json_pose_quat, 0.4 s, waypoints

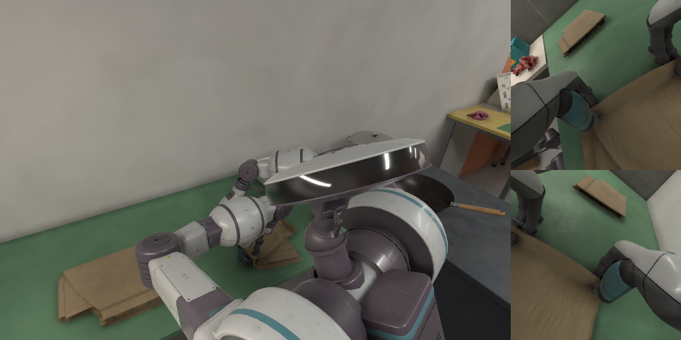R 701 -342 23, -6 -13 -99, 41 90 -15, 5, tips 23 48 150, 29 73 153, 6 74 153. L 520 -259 23, -7 -14 -99, -42 -89 16, 3, tips 24 -50 150, 30 -74 155, 6 -73 154. Base. Camera -58 430 962, 55 -65 -53, -76 -65 3
{"right": {"position": [0.701, -0.342, 0.023], "rotation": [0.014, -0.212, -0.974, 0.072], "gripper": 0.005, "thumb": [0.023, 0.048, 0.150], "index": [0.029, 0.073, 0.153], "middle": [0.006, 0.074, 0.153]}, "left": {"position": [0.520, -0.259, 0.023], "rotation": [0.077, 0.973, -0.218, -0.017], "gripper": 0.003, "thumb": [0.024, -0.050, 0.150], "index": [0.030, -0.074, 0.155], "middle": [0.006, -0.073, 0.154]}, "base": [0.000, 0.000, 0.000]}

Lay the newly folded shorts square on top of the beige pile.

{"right": {"position": [0.700, -0.346, 0.037], "rotation": [0.012, -0.216, -0.975, 0.059], "gripper": 0.000, "thumb": [0.025, 0.072, 0.140], "index": [0.030, 0.054, 0.146], "middle": [0.007, 0.065, 0.150]}, "left": {"position": [0.519, -0.260, 0.038], "rotation": [0.058, 0.974, -0.220, -0.015], "gripper": 0.000, "thumb": [0.025, -0.072, 0.141], "index": [0.029, -0.053, 0.146], "middle": [0.006, -0.064, 0.150]}}
